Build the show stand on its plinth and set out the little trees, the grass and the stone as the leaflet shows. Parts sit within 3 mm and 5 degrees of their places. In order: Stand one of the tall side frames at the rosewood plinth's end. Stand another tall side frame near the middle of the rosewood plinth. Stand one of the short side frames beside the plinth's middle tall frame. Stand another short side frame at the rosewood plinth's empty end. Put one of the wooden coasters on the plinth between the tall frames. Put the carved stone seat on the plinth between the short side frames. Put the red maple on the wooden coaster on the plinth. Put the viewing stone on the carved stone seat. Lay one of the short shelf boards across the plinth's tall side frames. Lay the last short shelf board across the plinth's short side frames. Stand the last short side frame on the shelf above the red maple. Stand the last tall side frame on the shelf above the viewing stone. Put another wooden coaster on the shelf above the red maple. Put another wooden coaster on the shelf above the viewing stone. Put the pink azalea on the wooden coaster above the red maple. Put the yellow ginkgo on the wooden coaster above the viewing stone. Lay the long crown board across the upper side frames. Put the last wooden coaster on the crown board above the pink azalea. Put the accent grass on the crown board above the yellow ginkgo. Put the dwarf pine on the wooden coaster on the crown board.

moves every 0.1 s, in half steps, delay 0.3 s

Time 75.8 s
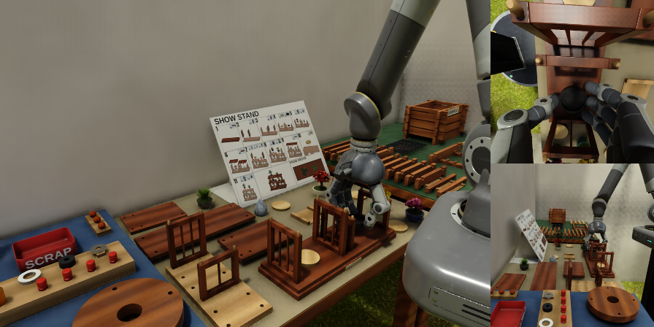C520 R568613451500600500438500579048t500464676i530530678m500536679r470531678e590457409

R499520502t500502500
R500518500r500501500
R502514501m500495499
R500510500t500503499
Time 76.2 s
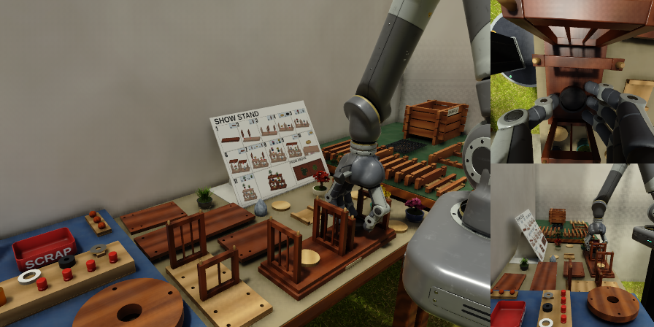C520 R568616451500600500438500579049t500464676i530531678m500536679r470531678e589459412

R500510500
R500508500
R500504500t500504499m500494499
Rr500499500
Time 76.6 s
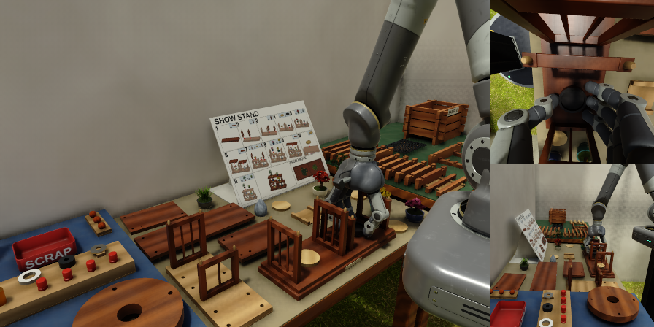C520 R568619451500600500438500579049t500464676i530531678m500536679r470531678e588460415

Rt500505499i500499500
hold
Rt500504499m500495499
Rt500501500i500501500m500498500
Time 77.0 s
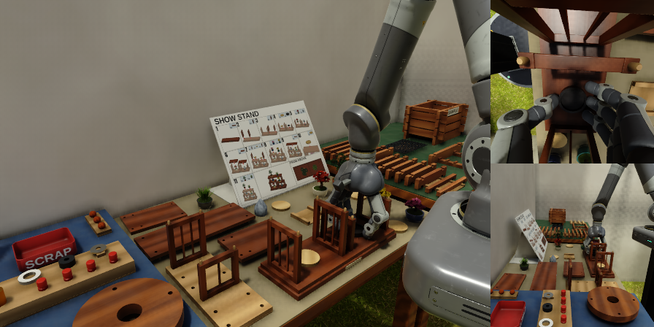C520 R568620451500600500438500579049t500464676i530530678m500536679r470531678e588460416

Rt500499500m500501500r500501500
Rt500497500i500503500m500502500r500503500
Rt500496500i500504500m500504500r500505500
Rt500495500i500505500m500504500r500506500
Rt500489500i500513500m500512499r500513500
Rt500484500i500519500m500520499r500519500
Rm500515499r500516500
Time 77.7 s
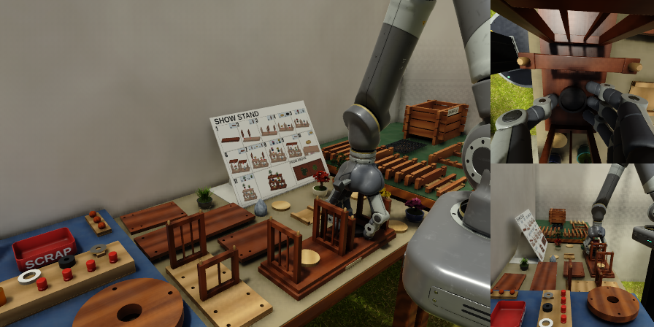C520 R568620451500600500438500579055t500461676i530534678m500539679r470535678e588460415

Rm500506500
Ri500504500
Rm500498500
hold
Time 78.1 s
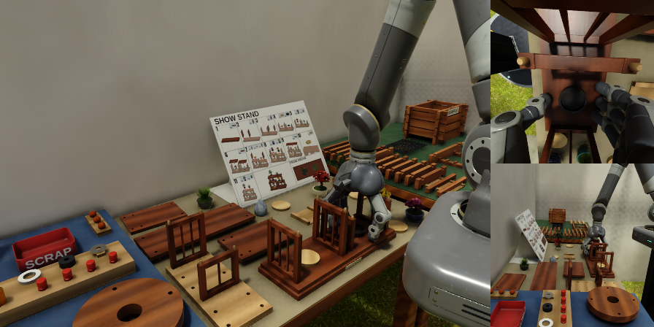C520 R568620451500600500438500579086t500446676i530552678m500556678r470552678e588460416

hold
R500496500
R500482500
R499464502
R499440515
R497422533
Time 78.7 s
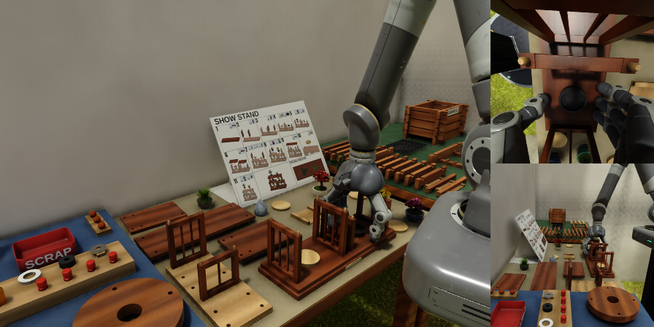C520 R568618451500600500438500579085t500445676i530553678m500554678r470553678e588460414

R494414557
R490414579
R487426597
R487444607e505514542
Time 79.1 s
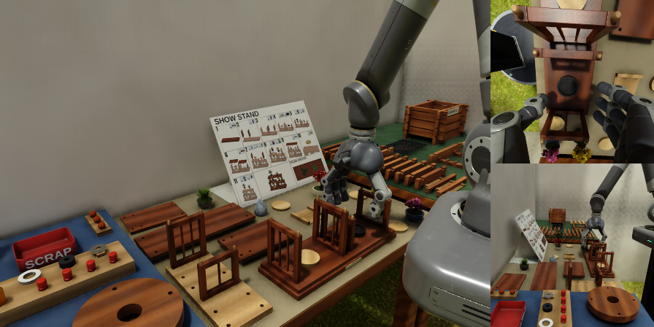C520 R567602458500600500438499579086t500445676i530553678m500554678r470553678e592455403

R486472618e504528571
R486496624
R483518625
R484530623
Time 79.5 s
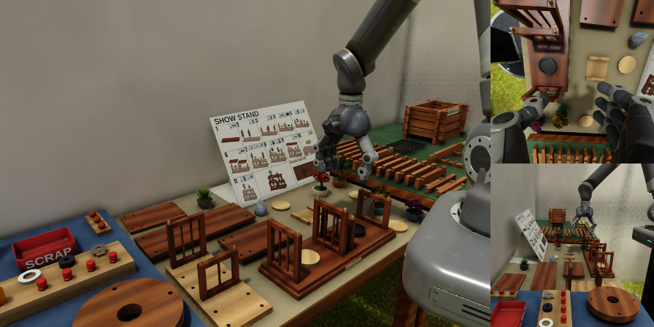C520 R564589481500600500438500579086t500445676i530553678m500554678r470553678e593458411

R486534616
R488534604
R491532577
R494528551
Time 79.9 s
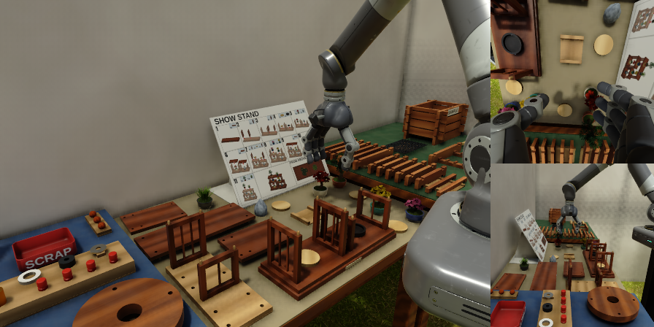C520 R561595508500600498438501579086t500445676i530553678m500554678r470553678e590471432

R496522524
R499518508
R500512500
R500506500
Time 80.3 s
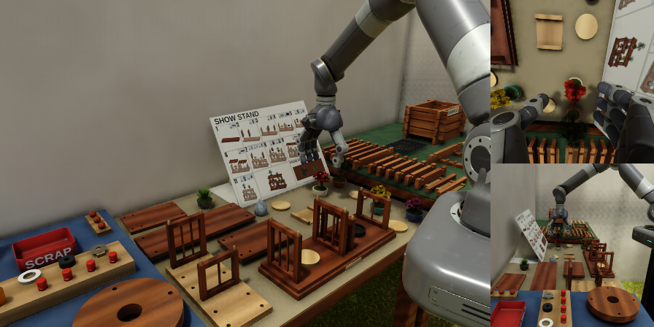C520 R559601520500600499438501579086t500445676i530553678m500554678r470553678e588480442

R500502500
hold
hold
R497516501t500504500i500496500m500496500r500496500
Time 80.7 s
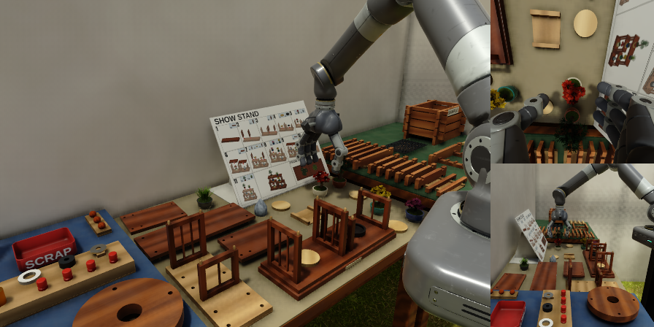C520 R559603520500600500438500579086t500445676i530553678m500554678r470553678e588480442

R497538501t500512500i500488500m500488500r500488500
R497562501m500488500
R498576499t500506499i500497500m500497500r500497500
R498574499t500502500i500498500m500498500r500498500
R500562500t500505499i500497500m500497500r500497500
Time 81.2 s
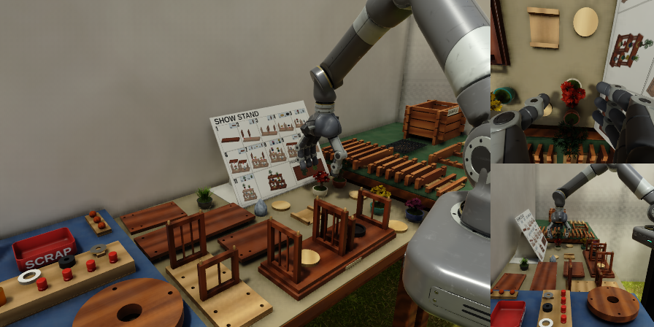C520 R559608520500600500438500579074t500450676i530547678m500547678r470547678e587484445

R500540500t500513498i500492499m500492499r500492499
R500522500t500503500i500499500m500499500r500499500
R500510500t500498500i500500501m500499500r500500501
Rt500495501i500502500m500502500r500502500
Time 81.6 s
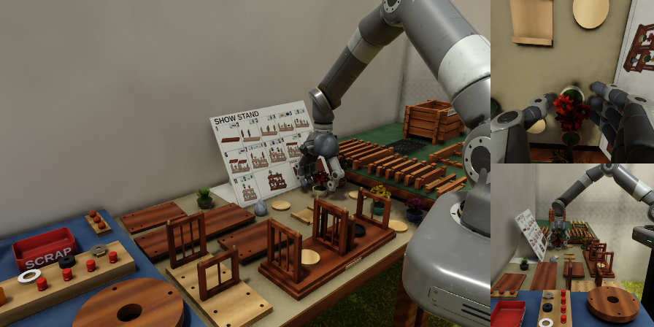C520 R559623520500600499438501579063t500456676i530542678m500543678r470542678e586491450

Ri500501500
hold
Rt500504500i500496500m500496500r500496500
Rt500507500i500494500m500493500r500494500
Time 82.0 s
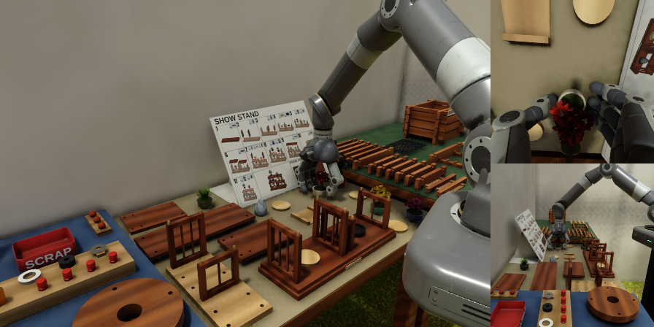C520 R559625521500600500438500579060t500458676i530541678m500541678r470541678e586492451

Rt500506499i500497500m500497500r500497500
Rt500502500i500497500m500498500r500498500
Rt500505500i500495500m500495500r500496500
Rm500495500
Ri500495500r500496500
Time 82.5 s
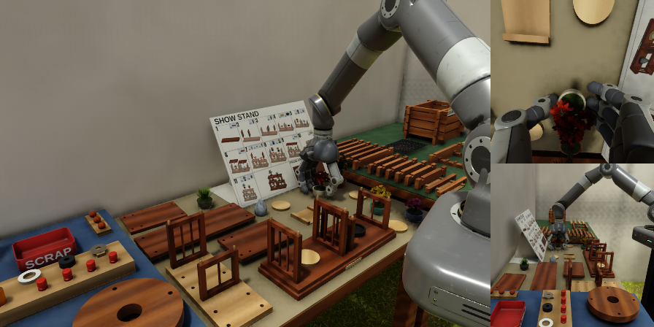C520 R559625521500600500438500579051t500463675i530537678m500537678r470537678e586492451

Rt500498500i500497500m500501500r500496500
Rt500508498i500497499m500496499
Rt500516495i500494498m500492498r500494498
Rt500520494i500492498m500489498r500493498
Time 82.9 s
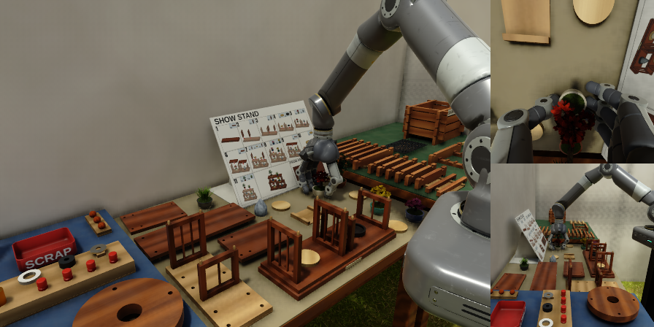C520 R559625521500600500438500579045t500465676i530532678m500534678r470533678e586492451

R500498500t500514496i500495499r500495499
R500494500t500511498i500496500m500485497r500497500
R500484500t500506499i500499500m500487497
R499470496t500504500i500501501m500488498r500501501
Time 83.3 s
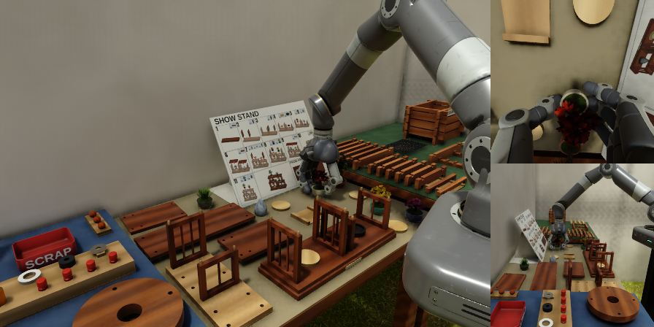C520 R559625521500600500438500579042t500471674i530525676m500537678r470526676e586491451

R497456484t500502500i500503501m500490498r500503501
R492444468t500501500i500504501m500491498r500504501
R482442439t500501500i500504501m500492499r500504501
R477444412t500499500m500493499e501432435
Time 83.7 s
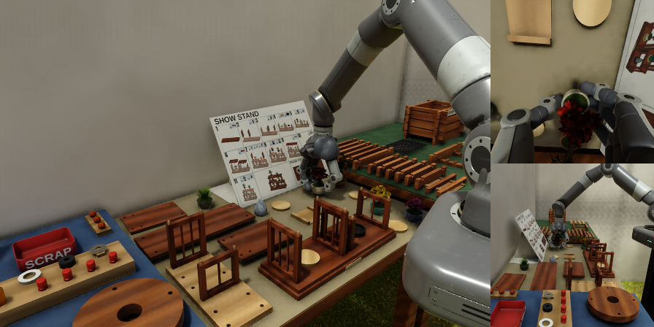C520 R559620520500600500438500579043t500471675i530524677m500537679r470525677e586487448

R473444398i500502500r500502500e501432427
R472442396r500502500e499434422
R472442396t500502500i500501500m500493499r500501500e498440419
R470444395t500505499i500499500m500493498r500499500e501446416
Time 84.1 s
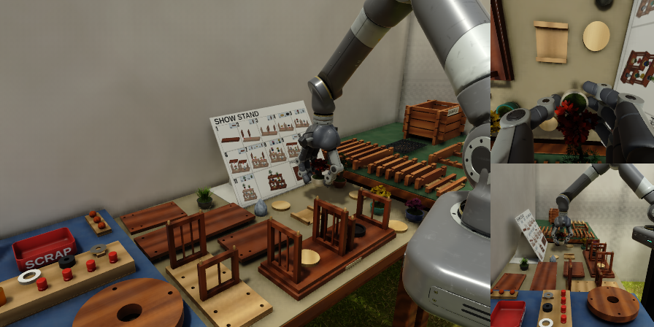C520 R555608505500600501438499579044t500468676i530528678m500535679r470529678e586473434

R472444396t500506499m500492498
R472444396
R472442396r500499500
R472444396m500494499
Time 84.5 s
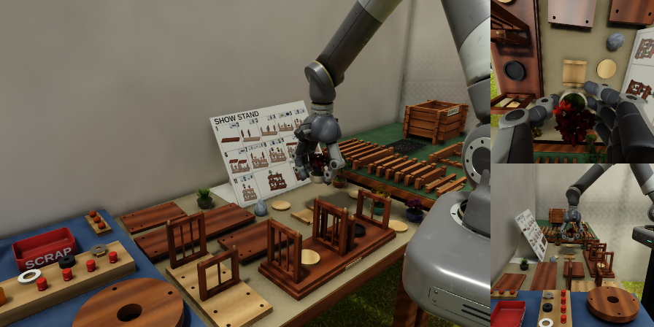C520 R548595482500600501438499579044t500467676i530528677m500534678r470530678e586460414

R469458391t500505499
R469476386t500504499r500501500
R467492385t500503499i500501500m500494499
R468508388
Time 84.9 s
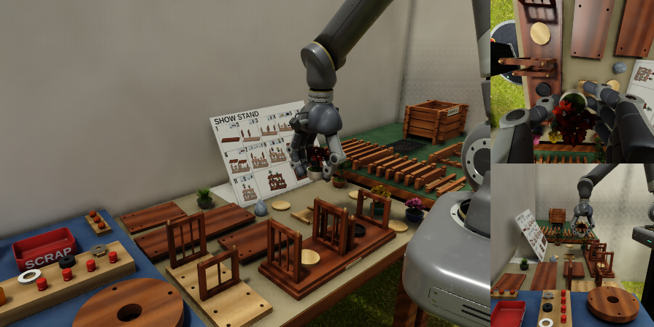C520 R542583459500600501438499579043t500467676i530528677m500534678r470529677e588452393

R473544404m500495499
R480578428m500494498
R485596451t500504499m500493498
R491596465t500505499i500499500r500499500
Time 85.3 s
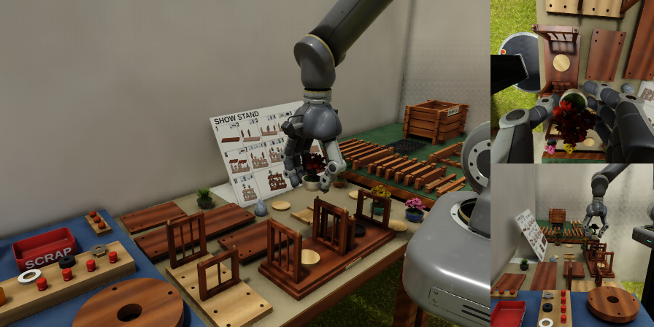C520 R535583434500600501438499579044t500467676i530528677m500534679r470530678e589450382

R494580479
R497560491t500506499m500493499
R499538497
R501524498t500505499m500494499
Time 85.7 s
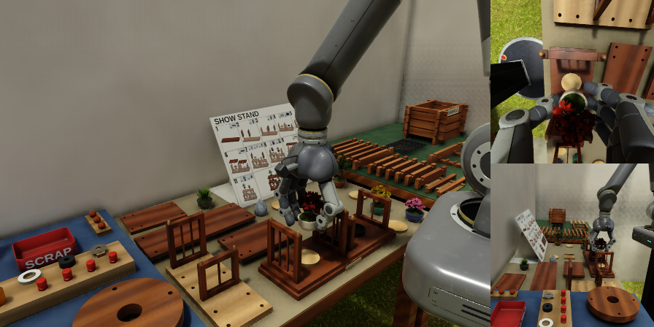C520 R533604424501600500438501579044t500467676i530528677m500534678r470529678e580454396

R502512501t500504499
R501506503t500503499i500501500r500501500
Rt500502499m500494499
hold
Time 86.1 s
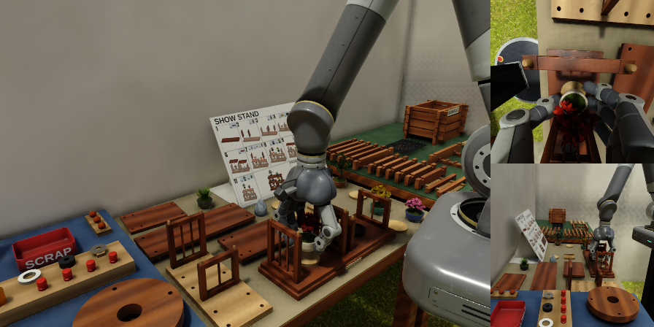C520 R532612423500600500438500579043t500468676i530528677m500534679r470529677e576457401

Rm500493498
Rt500505499i500499500
R501502498t500506499m500492498r500499500
R501510498t500507499i500498500r500498500
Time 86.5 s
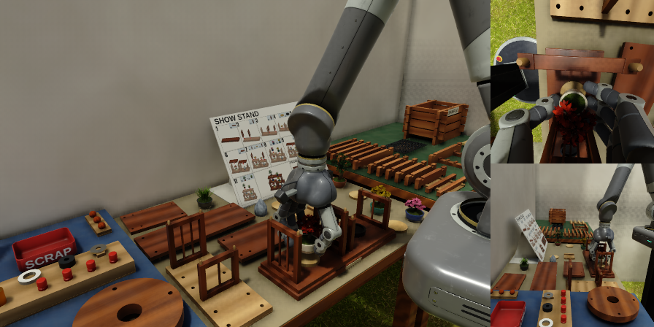C520 R532612423500600500438500579044t500467676i530528677m500534678r470530678e575457401

R501516498
R500516500m500493499r500499500
R500512500t500505499i500501500m500494499
R500510500t500503499r500501500
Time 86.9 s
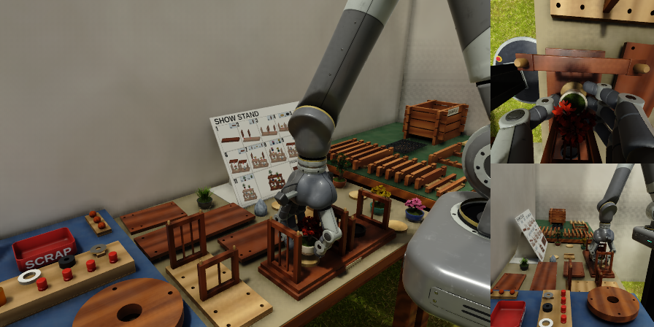C520 R533614423500600500438500579043t500467676i530527677m500534678r470528677e574458403

R500510500t500502499i500502500m500494499r500502500
Rm500495499
Rt500502500
R500500500t500504499m500493498
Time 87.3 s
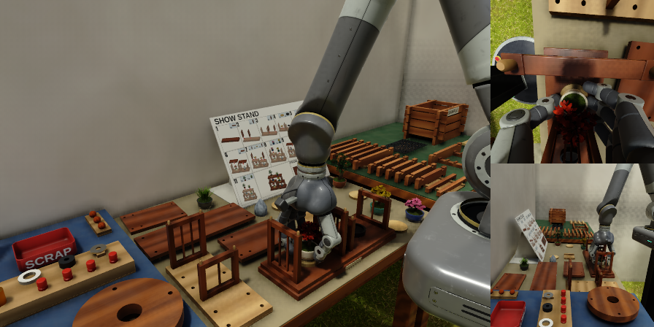C520 R533617423500600500438500579044t500467676i530528677m500534678r470529678e572459404

Rt500506499i500499500m500492498r500499500
Rt500505499m500494499
Rt500502500m500499500
Rt500499500i500501500m500501500r500501500
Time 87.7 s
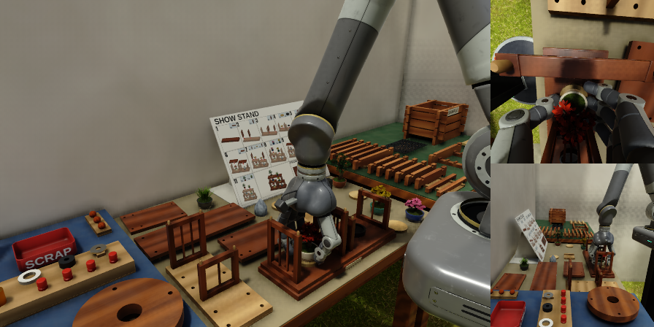C520 R532617423500600500438500579044t500467676i530528677m500534678r470529678e572459405

Rt500497500i500503500m500503500r500503500
Rt500496500i500505500m500504500r500505500
Rt500495500i500506500m500505500r500506500
Rt500488500i500514500m500511500r500513500
Rt500487500i500515501m500511500r500514501
Rm500507500
Ri500507500r500506500
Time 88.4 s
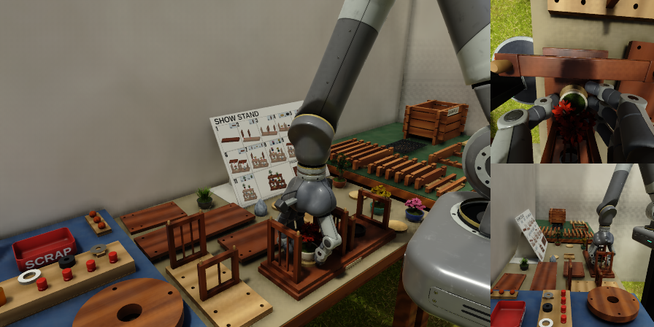C520 R532617423500600500438500579053t500463676i530533678m500539678r470534678e572459405

hold
hold
hold
hold
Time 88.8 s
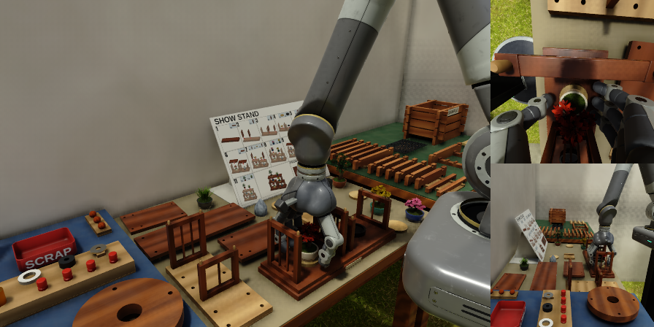C520 R532617423500600500438500579073t500451676i530547678m500547678r470547678e572459405

hold
R500498500
R500496500
R500486500
R500472500
R500450500
R502432501
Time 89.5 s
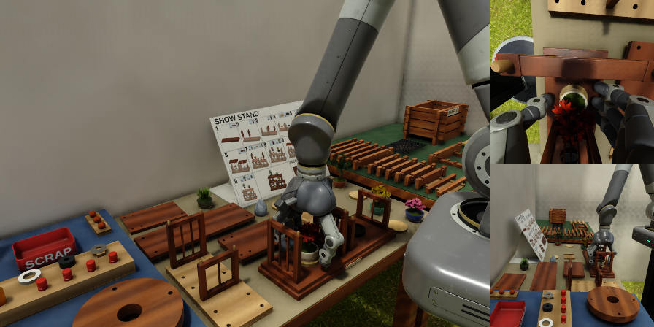C520 R532616423500600500438500579073t500451676i530548678m500547678r470547678e573458403

R500426500
R500432500
R500450500
R500468500
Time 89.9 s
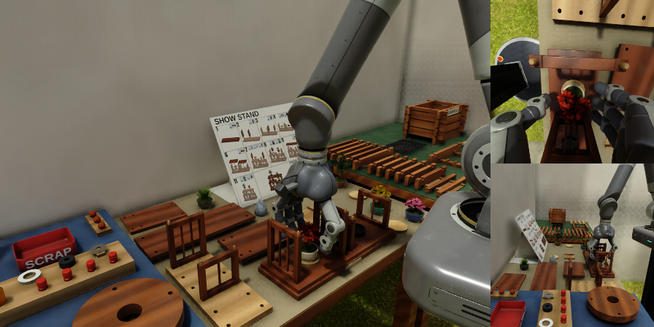C520 R533604423499600500438499579073t500451676i530548678m500547678r470547678e582453392

R500484500
hold
hold
hold
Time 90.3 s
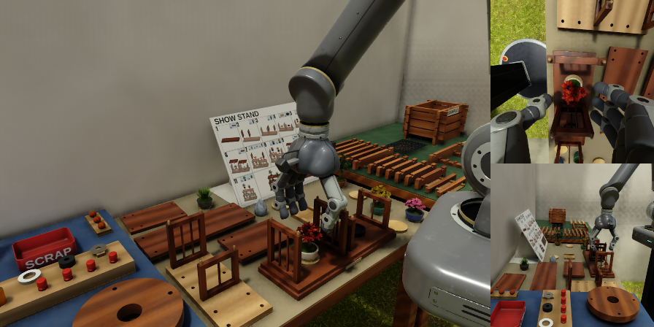C520 R533594423499600500438500579073t500451676i530548678m500547678r470547678e586451385

R499486504t500505500i500495500m500495500r500495500
R496472511500502500500
R488472536500508500500i500495500m500495500r500495500
R476482566500512500500t500505500i500495500m500495500r500495500
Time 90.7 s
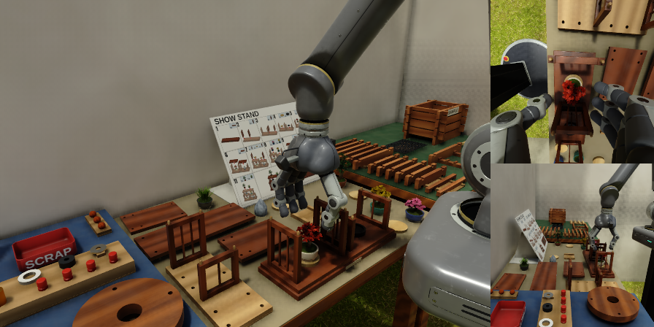C520 R533594423500600500438500579073t500451676i530548678m500547678r470547678e587451384

R465490592498516499500t500505500i500495500m500495500r500495500
R461496605500518500500t500501500i500499500m500499500r500499500e474522584
R461508609500520500500t500506499i500497500m500496499r500497500
R462522607500520500500t500502500m500498500r500498500
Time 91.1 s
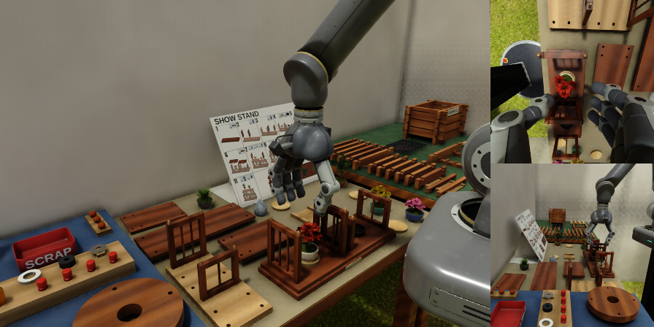C520 R529589433500600500444500583062t500456676i530542678m500541678r470541678e584452391

R461538603502518501500t500505499m500497500
R462546601504518501500t500501500m500499500
R462548601504518501500t500499500m500501500
R462548601502518501500t500499500m500501500
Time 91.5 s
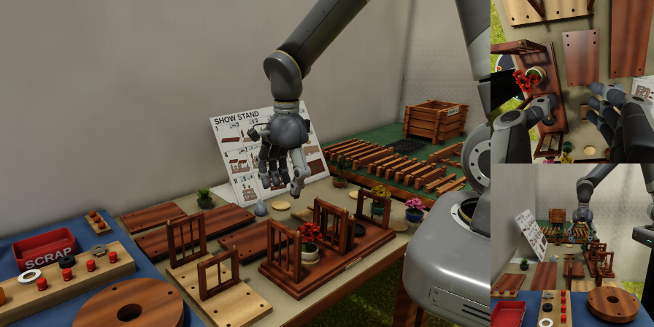C520 R520592457500600498457502590055t500460676i530539678m500538678r470538678e577461412

R465544592502516501500
R469540578504514501500
R481538551504510501500
R489536526
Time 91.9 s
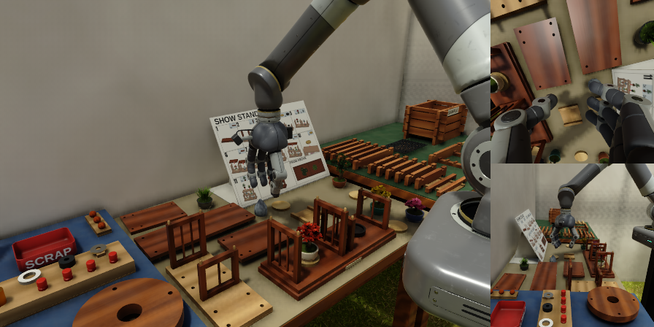C520 R512602480501600498470502595054t500460676i530538678m500538678r470538678e567474428

R495526509
R497516501
R498510499
R498506499
